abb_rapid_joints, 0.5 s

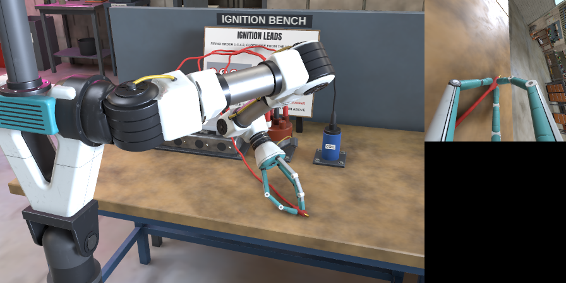R joints 101 45 -136 108 93 -104 -110, 384 -452 14, -51 -63 -58, -86 32 40, 12, tips 0 -13 197, 9 5 197, -10 9 197. Torso joints 367. Base. Camera -615 -610 699, 84 34 -43, 36 -93 -4
MoveAbsJ [101.3,44.7,-135.8,107.8,93.3,-104.4,-110.4], vmax, fine, tool0;
g_MoveTo 11.8;
Set_thumb [0.0,-13.2,197.1];
Set_index [9.2,4.6,196.5];
Set_middle [-10.2,8.6,197.4];
Set_torso [367.5];
Set_base [0.0,0.0,0.0];

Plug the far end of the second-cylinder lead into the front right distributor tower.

MoveAbsJ [103.0,45.8,-135.4,109.0,94.3,-105.5,-110.6], vmax, fine, tool0;
g_MoveTo 0.0;
Set_thumb [0.0,-2.6,193.7];
Set_index [-2.2,-1.9,192.4];
Set_middle [1.6,-5.5,191.4];
